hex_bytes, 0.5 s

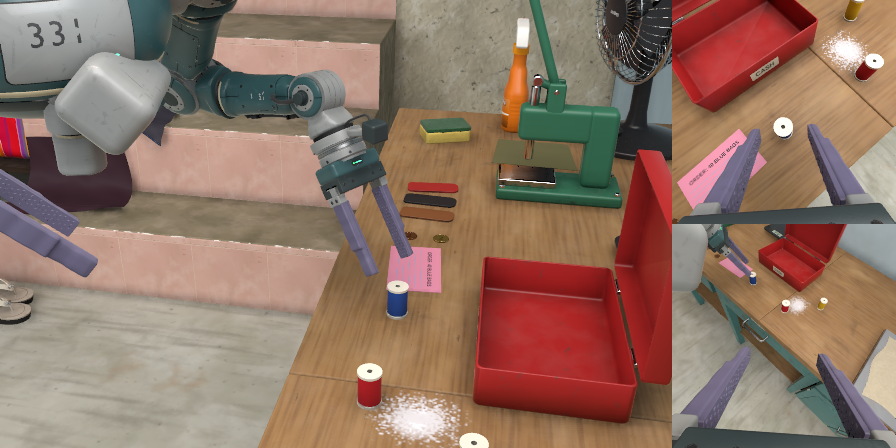R -224 300 558, 64 72 27, 44 -7 -89, 80. L 63 487 854, 39 83 -40, -71 0 -70, 56. Camera 566, 0 46 89, 100 1 0

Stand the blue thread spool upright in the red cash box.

80080080080080080000075E7E2AAD800800800799
